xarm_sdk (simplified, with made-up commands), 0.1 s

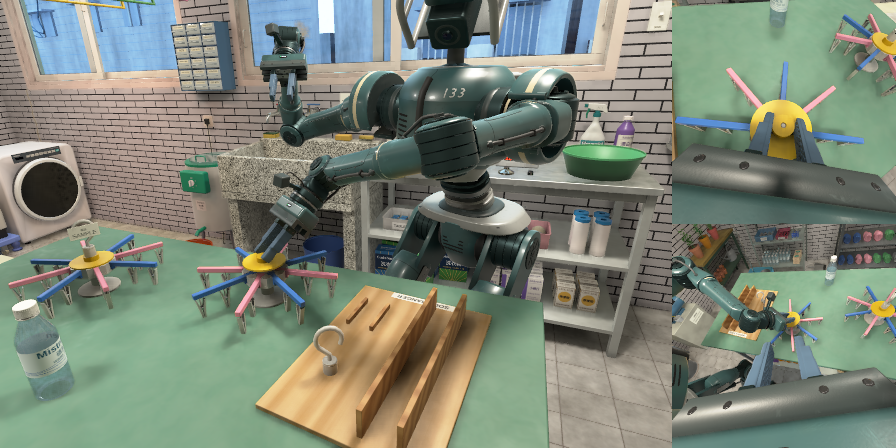R 310 -289 391, 56 56 -61, 71 -71 0, 30. L 506 -111 103, 73 -15 -67, -20 -98 0, 29. Base. Camera 896 559 462, -61 -70 -37, -74 67 -4
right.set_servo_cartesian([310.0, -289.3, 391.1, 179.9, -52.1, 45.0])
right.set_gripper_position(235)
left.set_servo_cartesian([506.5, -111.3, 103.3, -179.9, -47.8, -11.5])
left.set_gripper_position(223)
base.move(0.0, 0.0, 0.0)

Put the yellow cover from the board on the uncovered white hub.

right.set_servo_cartesian([309.9, -289.3, 391.1, 179.9, -52.1, 44.9])
left.set_servo_cartesian([506.5, -111.3, 97.3, -180.0, -47.8, -11.4])
left.set_gripper_position(3)
base.move(0.0, 0.1, 0.0)
